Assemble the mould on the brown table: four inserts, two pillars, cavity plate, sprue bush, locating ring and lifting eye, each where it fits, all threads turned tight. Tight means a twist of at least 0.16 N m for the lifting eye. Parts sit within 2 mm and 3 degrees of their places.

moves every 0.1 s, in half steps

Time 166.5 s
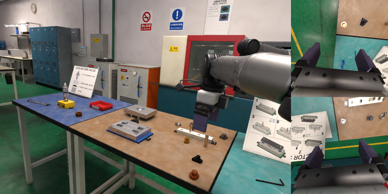C514 R620533472496600499414497551094e702503476 L551553383499600506562496579094e556508298

hold
R500498500 L500498500
R500492500e500492500 L500492500e500492500
R500482500e500482500 L500482500e500482500
R500472500e500470500 L500472500e500472500
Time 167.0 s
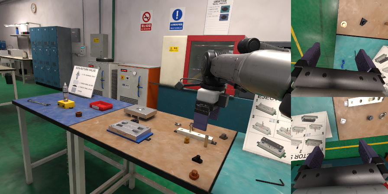C514 R620532472496600499414497551094e702502476 L551551383499600506562496579094e556507298

R500464500e500464500 L500464500e500464500
R500456500e500458500 L500456500e500458500
R500450500e498454500 L500450500e500454500
R498446500e498452500 L500446500e502450500
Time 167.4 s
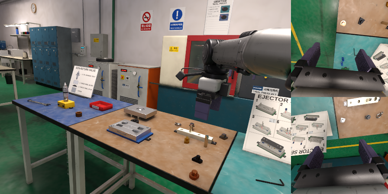C514 R620523472496600499414497551094e702493476 L551542383499600506562496579094e556498298

R500448500e498452500 L500448500e502452500
R500454500e500456500 L500454500e500456500
R500458500e500456500 L500458500e500456500
R500458500e500456500 L500458500e500456500
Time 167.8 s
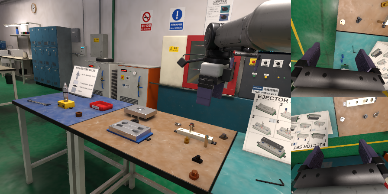C514 R620513471496600499414497551094e702484476 L551532383499600506562496579094e556489298

R500456500e500456500 L500456500e500456500
R500458500e500456500 L500458500e500458500
R500456500e500456500 L500456500e500456500
R500456500e500456500 L500458500e500456500
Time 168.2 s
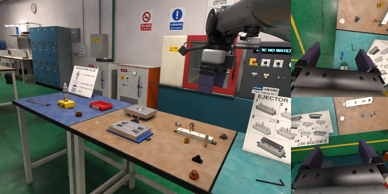C514 R620504471496600499414497551094e702475475 L551523382499600506562496579094e556479298

R500454500e500456500 L500454502e500456500
R500458500e500456500 L500456500e500456500
R500456500e500456500 L500456500e500456500
R500458500e500458500 L500458500e500456500
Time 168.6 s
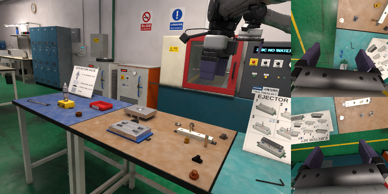C514 R620494471496600499414497551094e702465475 L551514383499600506562496579094e556470298

R500458500e500458500 L500458500e500458500
R500458500e500458500 L500458500e500458500
R500458500e500458500 L500458500e500458500
R500458500e500458500 L500458500e500458500
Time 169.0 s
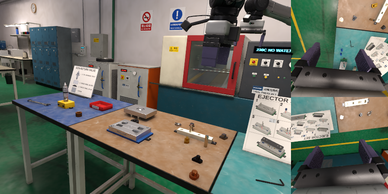C514 R620485471496600499414497551094e702457475 L551505383499600506562496579094e557461298

R500458500e500458500 L500458500e500458500
R500458500e500458500 L500458500e500458500
R500460500e500458500 L500460500e500458500
R500460500e500458500 L500460500e500460500
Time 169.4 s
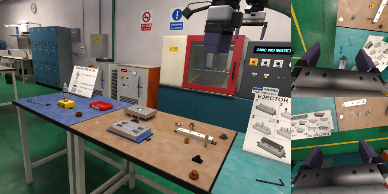C514 R620477471496600499414497551094e702448476 L551497383499600506562496579094e557453298

R500458500e500458500 L500458500e500458500
R500458500e500460500 L500458500e500458500
R500458500e500460500 L500458500e500458500
R500460500e500460500 L500460500e500460500
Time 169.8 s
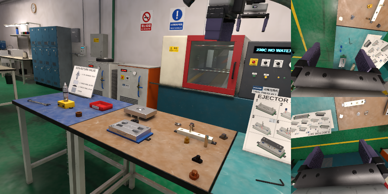C514 R620468471496600499414497551094e702440475 L551488383499600506562496579094e557444298

R500466500e502462500 L500466500e498464500
R500474500e502466502 L500474500e498468500
R500484500e502476502 L500484500e500476500
R500492500 L500492500
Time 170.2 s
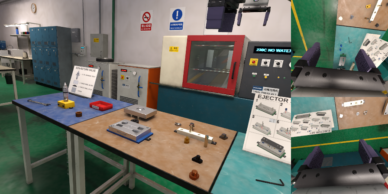C514 R620463472496600499414497551094e702433476 L551482383499600506562496579094e556438298

hold
hold
hold
hold
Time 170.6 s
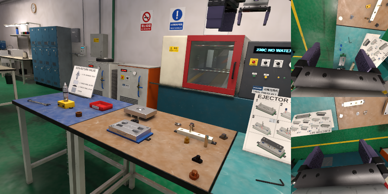C514 R620463471496600499414497551094e702433476 L551482383499600506562496579094e556437298

R502512496498482500500
R505524493494464499500
R505536489492450499500
R508540487490442497500
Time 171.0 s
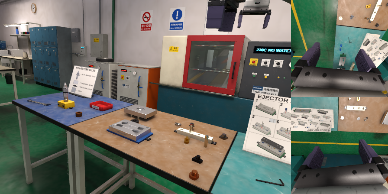C514 R621467470497600495405499532094e702435477 L551482383499600506562496579094e556437298

R508544487490438497500
R508544487490438497500
R508544487490438499500e498518504
R510544485490438497500
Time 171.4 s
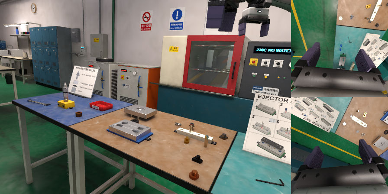C514 R622476467503599488401501488094e702441478 L551482383499600506562496579094e556437298

R510542487490438497500
R510542487491438495500
R510542487493438495500
R509544489493438495500
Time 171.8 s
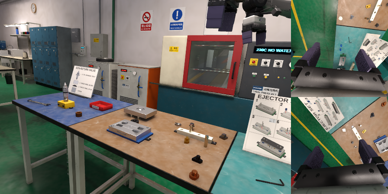C514 R625485465512598485416502446094e700445478 L551482383499600506562496579094e556437298

R509544489495438493500e484514500
R509544489495436491500e482512500
R509544489495436491500e480510498
R509544491495438491500
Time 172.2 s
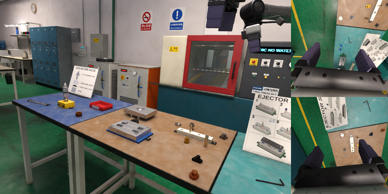C514 R626494462523597489448503414094e697448478 L551482383499600506562496579094e556437298

R509542491497438492500
R509540491497438492500
R507544491497438492500
R507544491499438490500
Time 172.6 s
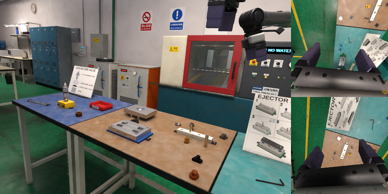C514 R628503461532595499491502400094e693452478 L551482383499600506562496579094e556438298

R507542493501438490500
R507542493501438490500e486510498
R507544493503438492500e488508499
R507544493503438492500e490510499
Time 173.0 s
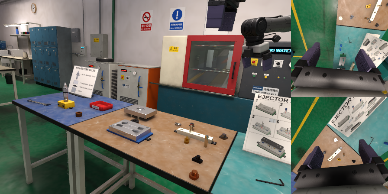C514 R630512459535592515535503406094e690454478 L551482383499600506562496579094e556437298

R507544493505438493500e488508497
R505542493505438493500e488510497
R503540492507438493500e492510499
R503540492507438493500
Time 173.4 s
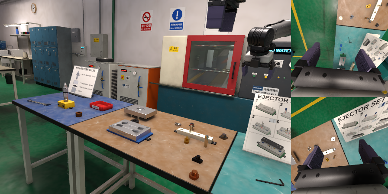C514 R631521458529590533572502431094e688457477 L551482383499600506562496579094e556437298

R501544492507438495500
R503546492507438495500
R503542492508438497500
R501542492508438499500
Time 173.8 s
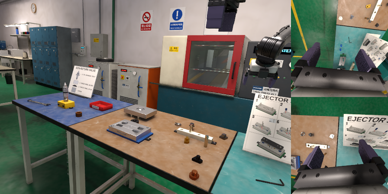C514 R631530456514587548595502469094e687460477 L551482383499600506562496579094e556437298

R501544490508438499500e504510500
R501544490508438499500e506510501
R499542488510438501500e512512503
R499542488510438503500
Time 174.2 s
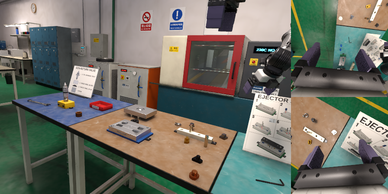C514 R631539454491583555599502514094e689462477 L551482383499600506562496579094e556437298

R500542486508438503500e534534506
R500542486508438503500e547546508
R502542486510438503500e552546506
R500540486509438505500e554538504
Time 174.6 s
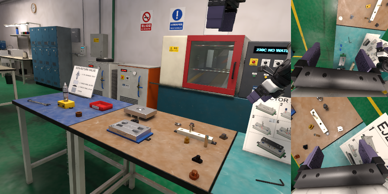C514 R631548451465579550583501556094e697470478 L551482383499600506562496579094e556437298

R499538488508446503500e548534502
R501532490506456503500
R501518494504474502500
R500506498
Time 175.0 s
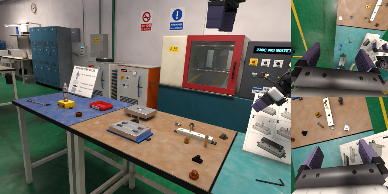C514 R631554449450577540562500579094e704475479 L551482383499600506562496579094e556437298

R500500500500498500500
hold
hold
hold
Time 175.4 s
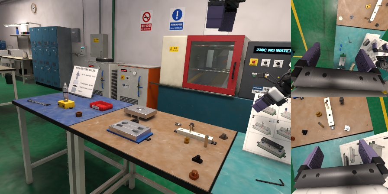C514 R631554449449577539561500579094e704475479 L551482383499600506562496579094e556437298

R500500500 B505500503
B513500507
B522499512
B532499517
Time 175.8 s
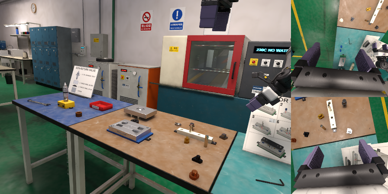C514 R624554451448577538559500581094e698475482 L545482383499600506560496580094e553437299

B541499523
B549498527
B555496531
B561494534
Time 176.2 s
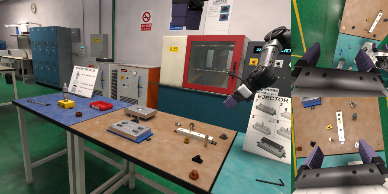C514 R598554457445577534552500585094e671475493 L524482383499600506553496585094e540437300

B566492537
B570490538
B572488539
B572486540
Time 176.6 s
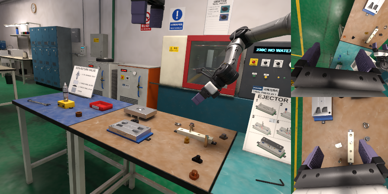C514 R562554466442577528543500590094e632475509 L497482384498600506544496590094e523437303

B571485540
B568483539
B564481537
B559481534
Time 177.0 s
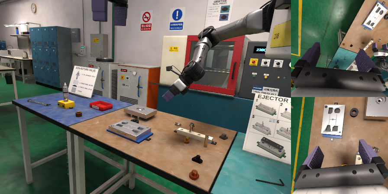C514 R527554473439577521533499595094e591475523 L472482385497600506533496594094e506437306

B554482531
B547483528
B540484524
B531486519
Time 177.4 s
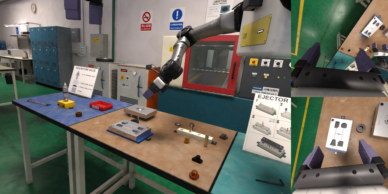C514 R504554477438577517525500597094e561475532 L456482385497600505526496596094e495437309

B522490514
B514494508
hold
hold
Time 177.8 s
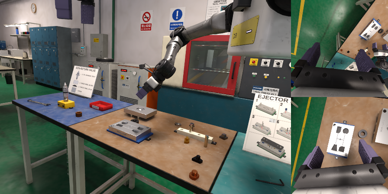C514 R497554478437577515523500597094e552475535 L451482385497600505524496597094e491437310

hold
hold
hold
hold
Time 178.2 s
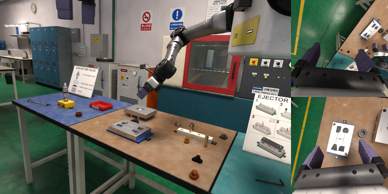C514 R498554478438577515523500597094e552475535 L452482385497600505524496597094e491437310

hold
R517512472500498500460
R537526444500498500460
R552538415500498498460
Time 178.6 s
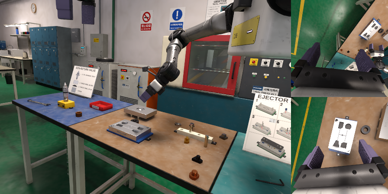C514 R503557471438577515522499597094e549478533 L452482385497600505524496597094e491437310

R557542406500498498500
R562544402498496498500
R564544401498496500460
R562544402500496500468e459582421
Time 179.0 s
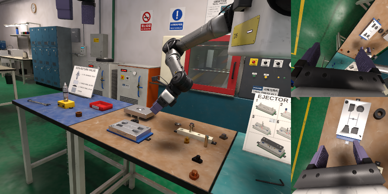C514 R515566451438577513520500598063e540494521 L452482385497600505524496597094e491437310

R562546400500496498500e464582411
R562546400500496498500
R562544402498496498500
R564544403498496498500
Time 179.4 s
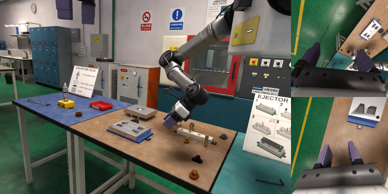C514 R528576430439578511517500598044e535511502 L452482385497600505524496597094e491437310

R562544402500496498500
R562544400500496498500
R562544400
R564544403498496498500
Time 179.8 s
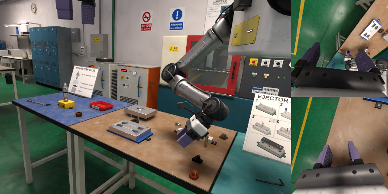C514 R541585410439579510515500599044e538527481 L452482385497600505524496597094e491437310

R561542404e528554401
R554538414500496498500
R545530429
R527518461500498500500
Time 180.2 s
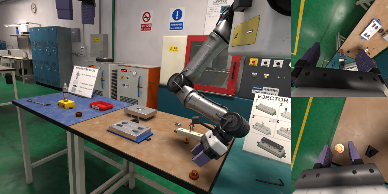C514 R551592393440579508513499599044e544537463 L452482385497600505524496597094e491437310

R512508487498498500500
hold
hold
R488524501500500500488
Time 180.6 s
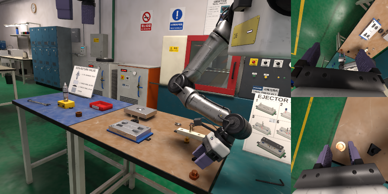C514 R552593393439579507512500599044e545538461 L452482385497600505524496597094e491437310

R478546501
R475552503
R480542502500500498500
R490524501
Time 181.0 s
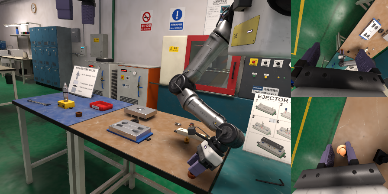C514 R547602393440579508513500599033e546538461 L452482385497600505524496597094e491437310

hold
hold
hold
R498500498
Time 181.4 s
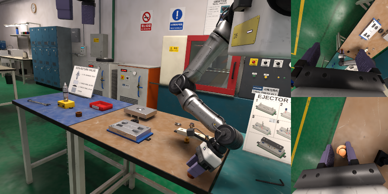C514 R547603394440580508513500599033e546538461 L452482385497600505524496597094e491437310

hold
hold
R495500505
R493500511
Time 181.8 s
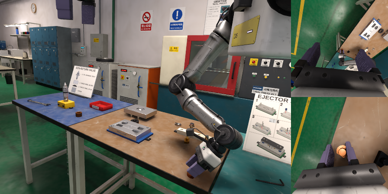C514 R546603394440580508513500599033e546538461 L452482385497600505524496597094e491437310

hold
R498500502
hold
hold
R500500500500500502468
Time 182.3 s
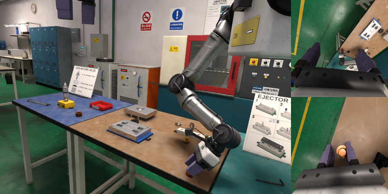C514 R546603395440580508513500599032e546538463 L452482385497600505524496597094e491437310

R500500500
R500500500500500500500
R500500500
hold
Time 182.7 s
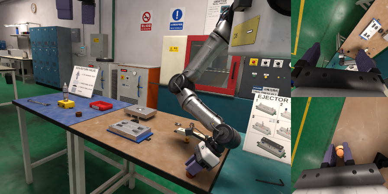C514 R546603395440579508513500599021e546538463 L452482385497600505524496597094e491437310

hold
hold
hold
R500478502
R495456507
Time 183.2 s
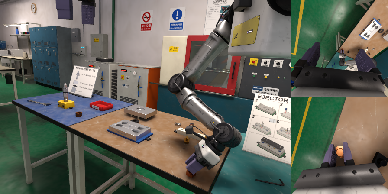C514 R546600395440579507512500599020e545537463 L452482385497600505524496597094e491437310

R479440528500498500500
R460442552500496500500
R441460578500492500500e454444581
R427484594500490502500e457434594
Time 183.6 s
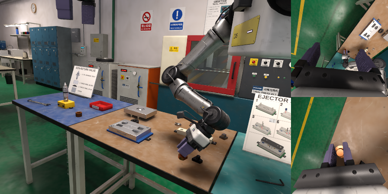C514 R537591407440580505508500600020e538530474 L452482385497600505524496597094e491437310

R420496603500490502500e470430603
R421498606500490500500e499440613
R424498604500490500500e512442608
R424498604500490500500e509436598
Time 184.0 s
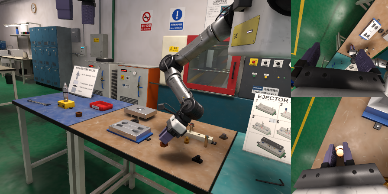C514 R521590428439579500501500600020e536517496 L452482385497600505524496597094e491437310

R420498603500490500500e522440591
R420498603500490500500e530446586
R423498606502490500500
R422498604500488500500
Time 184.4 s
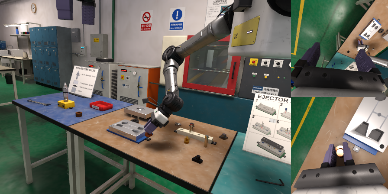C514 R504590450439579496494500600020e540504514 L452482385497600505524496597094e491437310

R420496603500488500500
R422498604500490500500
R424498604500490500500
R422498604500490500500
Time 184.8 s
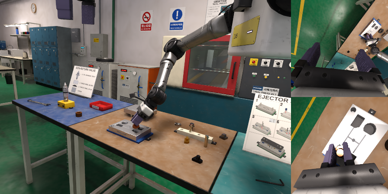C514 R488590471440579491486500599020e542494522 L452482385497600505524496597094e491437310

R422496604500490500500
R426498600500490500500
R443506578
R464514548502496500500
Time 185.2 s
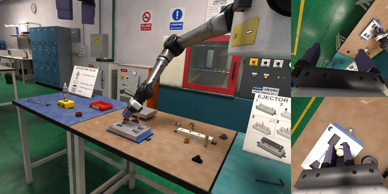C514 R474590489440579488480500598020e542488524 L451482385497600505524496597094e491437310

R484514520
hold
hold
hold
hold
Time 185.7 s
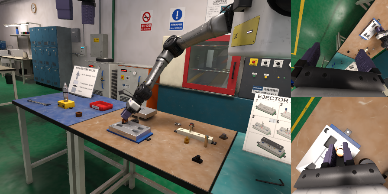C514 R473592491441579488480500598020e541490524 L452482385497600505524496597094e491437310

hold
R500502500
R502506498
R502510496
R502510498
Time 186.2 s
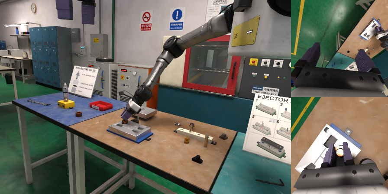C514 R473593490440579488480500598020e542491523 L452482385497600505524496597094e491437310

R500512500
R500512500
R500512498
R502512500
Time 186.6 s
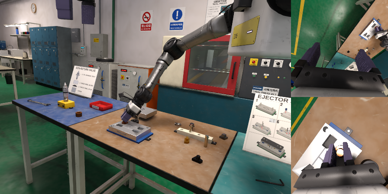C514 R473596490440579488480499598020e542493522 L452482385497600505524496597094e491437310

R502510500
R500508500
hold
R502502500
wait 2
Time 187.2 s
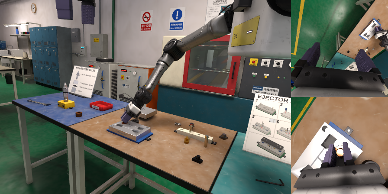C514 R473597491440579488480500598020e542494522 L451482385497600505524496597094e491437310

R502502500500500500513
hold
hold
hold
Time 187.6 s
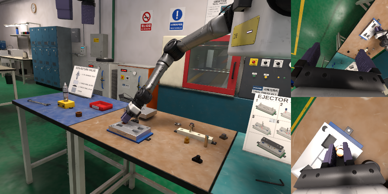C514 R473597491440579488480500598023e542495522 L451482385497600505524496597094e491437310

hold
hold
R498492500
R500474500
